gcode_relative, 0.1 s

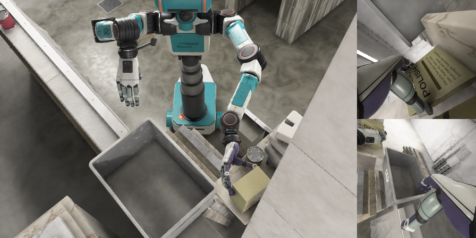R 590 -134 1368, 0 0 -100, 100 0 0, 93, tips 15 -10 122, 21 103 119, 4 105 123, -13 105 119, -28 101 98. L 878 251 1254, 74 67 0, -67 74 0, 93, tips 15 16 119, 21 -109 117, 4 -104 123, -13 -112 115, -28 -103 97. Camera 1244 136 2361, -48 -10 -87, -7 99 -8

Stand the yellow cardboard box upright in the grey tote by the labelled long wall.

T2 G91 G1 X-0.3 Y0.4 Z0.2
